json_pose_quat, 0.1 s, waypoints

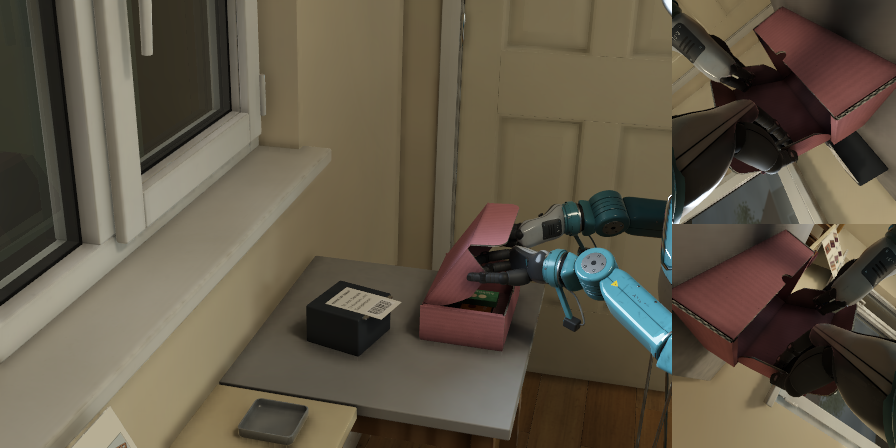R 464 -138 137, 93 -32 -16, 33 95 1, 0, tips 17 37 123, 22 50 124, 5 51 123. L 467 56 137, 94 29 -17, -30 95 -1, 0, tips 16 -36 123, 20 -48 123, 5 -49 124. Base. Camera 255 1615 890, 26 -88 -39, -96 -28 0
{"right": {"position": [0.464, -0.138, 0.137], "rotation": [0.638, 0.128, 0.752, -0.104], "gripper": 0.000, "thumb": [0.017, 0.037, 0.123], "index": [0.022, 0.050, 0.124], "middle": [0.005, 0.051, 0.123]}, "left": {"position": [0.467, 0.056, 0.137], "rotation": [0.638, -0.117, 0.755, 0.096], "gripper": 0.000, "thumb": [0.016, -0.036, 0.123], "index": [0.020, -0.048, 0.123], "middle": [0.005, -0.049, 0.124]}, "base": [0.000, 0.000, 0.000]}

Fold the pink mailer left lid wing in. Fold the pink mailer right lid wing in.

{"right": {"position": [0.451, -0.138, 0.114], "rotation": [0.675, 0.047, 0.735, -0.046], "thumb": [0.019, 0.059, 0.114], "index": [0.020, 0.036, 0.117], "middle": [0.004, 0.047, 0.122]}, "left": {"position": [0.455, 0.059, 0.113], "rotation": [0.674, -0.035, 0.737, 0.030], "thumb": [0.018, -0.057, 0.114], "index": [0.019, -0.037, 0.118], "middle": [0.005, -0.040, 0.119]}, "base": [-0.001, 0.001, -0.001]}
